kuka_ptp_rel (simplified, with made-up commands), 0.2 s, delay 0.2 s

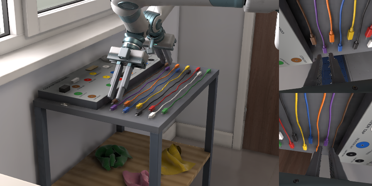R joints 91 12 -122 90 83 -99 -10, 592 -202 824, -1 -66 -75, 100 -1 0, 19. L joints 91 18 -122 93 79 -98 -12, 596 240 824, 1 65 -76, -100 1 -1, 19. Torso joints 694. Base. Camera -82 1503 1394, 39 -84 -36, -90 -43 1

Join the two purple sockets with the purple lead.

R: PTP_REL {A1 -0.23, A2 0.03, A3 -0.04, A4 -0.09, A5 -0.21, A6 0.09, A7 0.02}
L: PTP_REL {A1 -0.26, A2 -0.19, A3 0.01, A4 -0.54, A5 0.02, A6 -0.01, A7 -0.26}
